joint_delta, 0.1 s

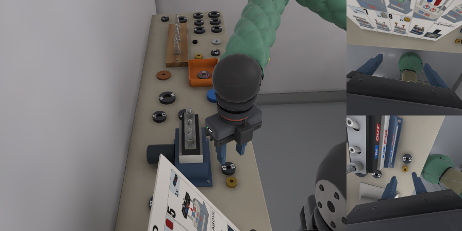R joints 113 35 -99 115 -72 87 -49, 650 -45 107, 0 -1 -100, -80 -60 1, 41. L joints 120 60 -89 125 -62 103 -112, 553 264 233, 0 0 -100, 0 -100 0, 110. Torso joints 467. Camera 666 402 633, 18 -72 -67, -98 -17 -8

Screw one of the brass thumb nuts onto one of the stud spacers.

R474498483520467468501500
